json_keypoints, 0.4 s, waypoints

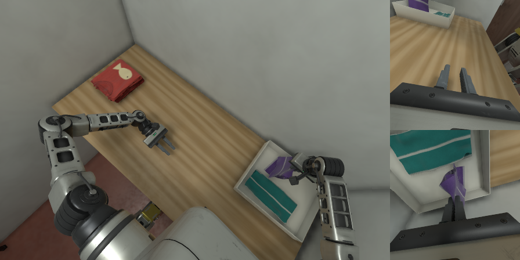R 606 -236 942, 19 -2 -98, 9 100 0, 3. L 340 229 837, 0 -91 -42, -100 0 0, 25. Base. Camera 224 61 1653, 31 16 -94, 63 -77 8
{"right": {"points": [583.4, -234.2, 1060.2, 604.7, -248.0, 942.3, 606.9, -224.7, 942.3]}, "left": {"points": [339.8, 337.7, 886.8, 317.1, 228.7, 836.8, 362.4, 228.6, 837.0]}, "base": [0.0, 0.0, 0.000]}

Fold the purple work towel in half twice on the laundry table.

{"right": {"points": [583.6, -238.6, 1058.1, 605.0, -252.8, 940.3, 607.2, -228.8, 940.3]}}
